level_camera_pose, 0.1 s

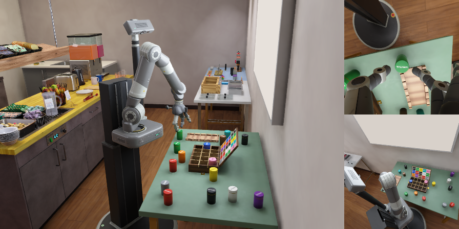R 30 765 1942, 0 100 1, 45 -1 89, 55, tips 0 -41 176, 30 124 157, 0 38 178, -30 118 163. Base. Camera 864, -1 33 95, 100 3 0
R508691736500600501545499589055t500500500i500500500m500500500r500500500 B500500500

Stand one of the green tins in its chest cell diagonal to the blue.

R508692736500600501545499589055r500507493
